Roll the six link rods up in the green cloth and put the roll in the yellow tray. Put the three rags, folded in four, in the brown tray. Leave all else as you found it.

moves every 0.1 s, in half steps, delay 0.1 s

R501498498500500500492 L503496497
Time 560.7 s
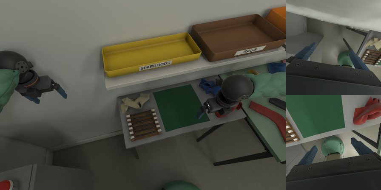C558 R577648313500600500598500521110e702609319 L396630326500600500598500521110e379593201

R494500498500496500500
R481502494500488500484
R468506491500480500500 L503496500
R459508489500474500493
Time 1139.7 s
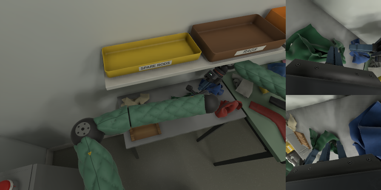C558 R587676367450582473576557531022e709639299 L570671352503578562586466538002e448623282

R490498521524504478500
R490500521525504477504
R489498519525504477500e470470522
R491498516522504477504e473476519
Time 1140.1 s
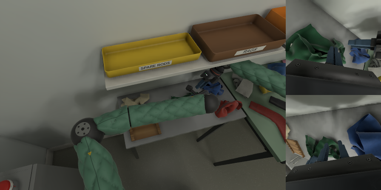C558 R585677371461591487584541537030e706636301 L570671352503578562586466538002e448623282

R494494513519504482500e476486516
R495496512515502486500e477494514
R496496505509502492500e482496511
R497498500
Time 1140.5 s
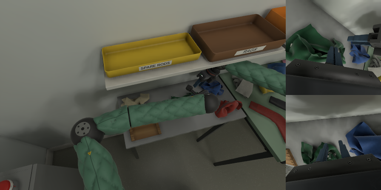C558 R584677375474597501589523539034e703630304 L570671352503578562586466538002e448623282

hold
hold
hold
R504494498499500504500 L495500503496500502500
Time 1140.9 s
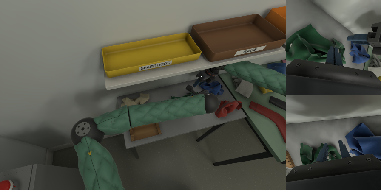C558 R584677375475597502589522539034e703630304 L570671352503578562586466538002e448623282

R510490501496500510500 L491500508492502503500
R516488503493500515500 L490500512486504504500
R514486502493500518500 L490502512483506504500
R516486503493502518500 L487504515482506506500
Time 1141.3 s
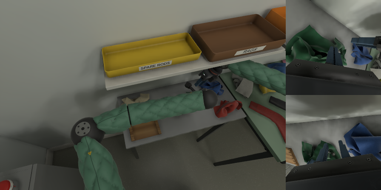C558 R586675376466594498587532538034e706632301 L568672354502584555588472539002e448622282

R516486503494502516500 L487504515481506507500
R511488502497500513500 L487502515479504506500
R507490501498500509500 L487504515480504504500e515498507
R503492500499500504500 L485506514480506504500e515500507
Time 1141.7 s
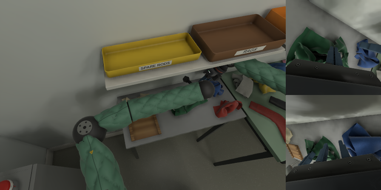C558 R589673377457590496584541536034e710635299 L566674358500591542590482539002e450621283

L485508514479508503500
L487512512479506503500
R498498496500500500500 L487518512477506502500
L490520512477506502500
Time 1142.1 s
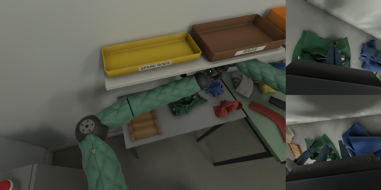C558 R589673377456590495583542536034e710635299 L563677361500596528592490537002e453622285

L490520512477506502500
L489520509479506503500
L489520509480504501500
L492520506482502500500
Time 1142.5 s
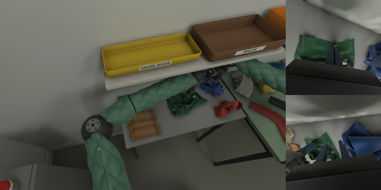C558 R589673377456590495583542536034e710635299 L561682364499599512594496534002e456625286

R498496499 L493522505482500500500
L495520503484500500500
L495514503489500501508
L494506500494500500500
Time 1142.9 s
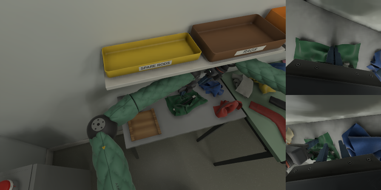C558 R589673377456590495583542536034e710635299 L560686365500600501594500534004e459629288

hold
L500500497500500500497
L500500497
hold
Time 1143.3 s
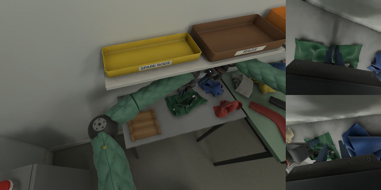C558 R589673377456590495583542536034e710635299 L560686365499600500594501534004e460629288

L500500497501500498506
hold
L500500497500500500500
L500500497500500500497
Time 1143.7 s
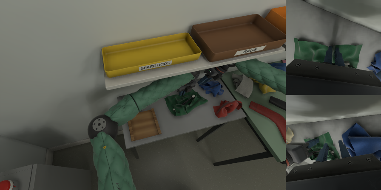C558 R589673377456590495583542536034e710635299 L560686365500600500594500534010e460629288

hold
hold
hold
L498500499500500500506
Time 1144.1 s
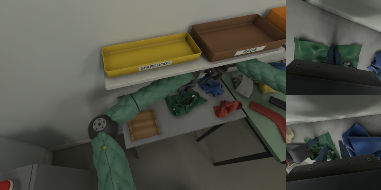C558 R589673377456590495583542536034e710635299 L560686365500600500594500534004e460629288

hold
hold
L500500497500500500507
hold
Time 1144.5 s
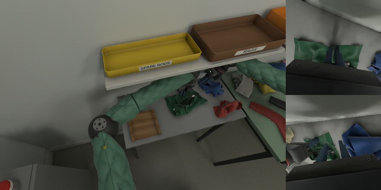C558 R589673377456590495583542536034e710635299 L560686365499600500594501534016e460629288

L498500496501500498507
hold
L500500497500500500507
hold
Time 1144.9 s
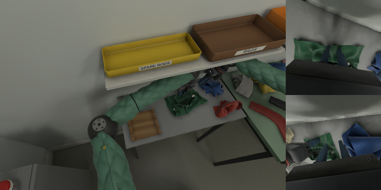C558 R589673377456590495583542536034e710635299 L560686365500600500594500534030e460629288

L500500497500500500507
Le508504507
Re493498505 L500500497501500498503
hold
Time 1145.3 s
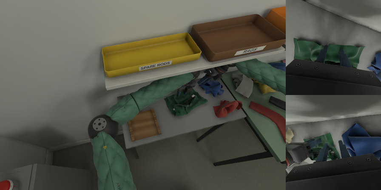C558 R589673377456590495583542536034e710635299 L560686365500600500594500534040e460628288

L497500497
L495494496
L494486495503498497500
R494498498501500496500 L492474493502496494500
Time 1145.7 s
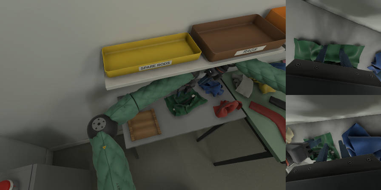C558 R589673377456590495583542536034e710634299 L560686365500600500594500535040e459627288

R491498495501500493500 L487466491502496494500
R482502493505500488500 L482466490502496494500
R480506493506500484500 L482474487501496496500
R472508492508498478500 L476482485
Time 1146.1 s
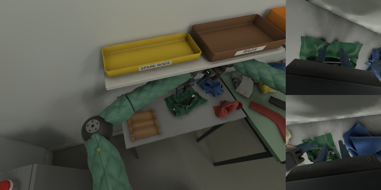C558 R587674376462592497586536537034e709633300 L557681364504600502593496537040e455626286

R471508494508498475500 L469490481501496498497
R474508493507498477500 L461494474501496498500
R475506492506500478500 L454494471500496500500
R478502494506500481500 L451494468500496500500
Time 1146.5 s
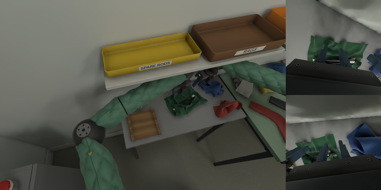C558 R582677375477597501590520539034e701630305 L550679360505600503592495540037e448626282

R481502494505498485500 L447494467500494500500e457502476
L448494468
L452494469500496500497
L461498474
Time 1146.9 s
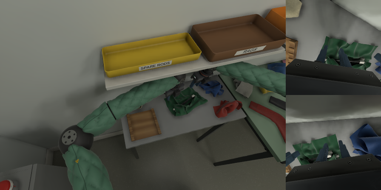C558 R579677375485599504591512540034e696627308 L539678353505600503590495543037e435626275

L470496482
L485496490497498500500
L494496495
L500498497500500500500
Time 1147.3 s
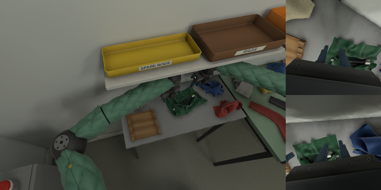C558 R579677375485599504591512540034e696627308 L535678350504600502590495544034e432626272

hold
R498496496501500498500
L497496497
hold
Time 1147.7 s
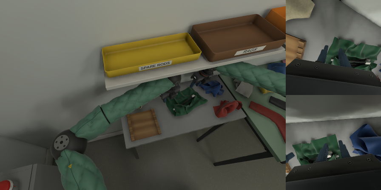C558 R579677374486599504591512540034e696627308 L535678350504600502590495544034e432626272

R498498499
hold
hold
hold
R501496493499500502497 L500496497500506500500
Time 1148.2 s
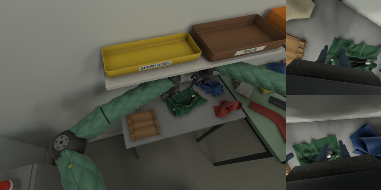C558 R579678375486599504591512540034e696627308 L535678350504600502590495544034e432626272

R505494488496498502496 L501496496500512500500
R506494484496496502500 L503496497500518500500
R506494481496496502497 L503496497500520500500
R507494480495496503500 L501496496502522501500
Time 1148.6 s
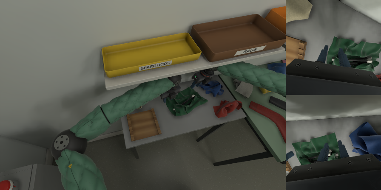C558 R580677373484599502590513541027e698628307 L535678350505600502594495535034e432626272

R509492481495494503500 L502496494502524501500e508502507
R508492478493494505500 L502496494500526500500
R510494477492494503496 L501496496500528500497
R510496477493494502500 L501498496500530500500
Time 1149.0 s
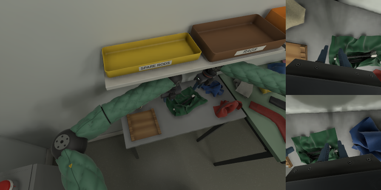C558 R582676369482598497588518544023e701629305 L536678349504600501598495518034e433626273

R508494478495494503500 L504496495502530501500
R507492480495494503500 L504496495502530501500
R509492481495496503496 L502494494500532500500
R506492484495496503500 L502496494500534500500e508502507
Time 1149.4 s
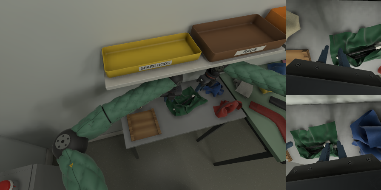C558 R584676365480598492586521547023e703630304 L537678349504600501600496499031e433626273

R505494485496496502500 L502496494500536500500
R502496489 L505494494502536501500
R502498491497498500500 L505496494502536501500
L505496494502536501500
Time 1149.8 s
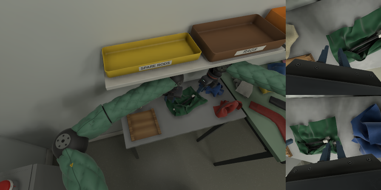C558 R585675362479597489584524548019e705630303 L538677348503600500596497471031e434625273

R500496497500500500497 L502496494500538500500
L502496494500538500500
L504496493500540500497e509504508
L505496494502538501500e509502508
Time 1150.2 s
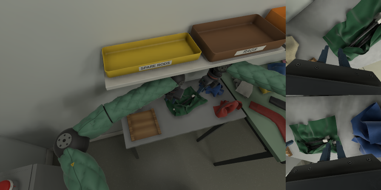C558 R585675362479597488584524548016e705630303 L539677347503600500584497446031e434626274

L505494494502540501500e510502506
L504496493502538501500e509508508
L502496494500538500500e508508507
R497500497 L502494494500538500500
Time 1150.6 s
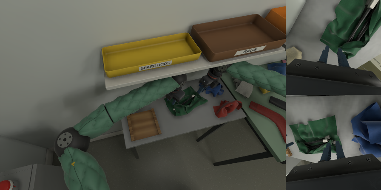C558 R586675362479597488584524548016e705630303 L540677346502600500568498427028e435625274

R495506496 L505496494500538500500
R494512495 L505496494502538501500
R495516493 L504496495502538501500
R495520493 L502494494502536501500
